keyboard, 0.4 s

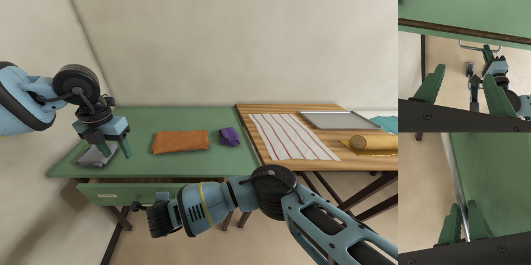R -159 583 253, -25 81 52, 0 -54 84, 12. L -248 300 279, 0 100 0, 100 0 -8, 56. Base. Head 0 38. Camera 1321, 0 62 79, 100 0 0

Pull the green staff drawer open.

R> d1 s73 x11
